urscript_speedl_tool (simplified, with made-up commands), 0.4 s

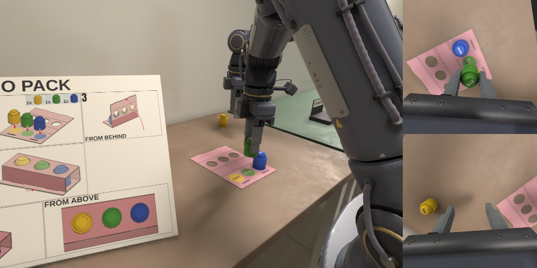R 125 261 856, 1 100 0, 9 0 -100, 60. L 140 274 613, 0 100 -1, 20 -1 -98, 33. Base. Camera 356, 2 38 93, 100 -4 0

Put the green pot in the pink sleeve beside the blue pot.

right: speedl(in_tool([-0.032, -0.225, 0.033, 0.00, -0.02, -0.21]), a=5)
right: rq_move(117)
left: speedl(in_tool([0.001, -0.003, 0.000, 0.02, 0.00, 0.02]), a=5)
left: rq_move(189)
set_base([0.000, 0.000, 0.000])
